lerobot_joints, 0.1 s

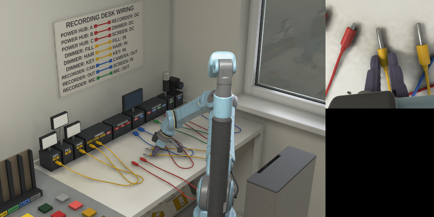R joints 63 61 42 85 -28 42 -75, 592 -319 16, 37 27 -89, 59 -81 0, 12. Torso joints 522. Base. Camera -699 1230 1155, 57 -71 -41, -78 -63 1
{"j1.pos": 62.9, "j2.pos": 61.4, "j3.pos": 42.4, "j4.pos": 85.1, "j5.pos": -27.6, "j6.pos": 41.7, "j7.pos": -74.8, "grip.pos": 17, "t1.pos": 521.9, "forward.pos": 0.0, "left.pos": 0.0, "turn_left.pos": 0.0}

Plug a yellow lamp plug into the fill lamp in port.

{"j1.pos": 63.2, "j2.pos": 59.9, "j3.pos": 42.9, "j4.pos": 85.3, "j5.pos": -27.4, "j6.pos": 43.1, "j7.pos": -75.0, "grip.pos": 1, "t1.pos": 522.1, "forward.pos": 0.0, "left.pos": 0.0, "turn_left.pos": 0.0}
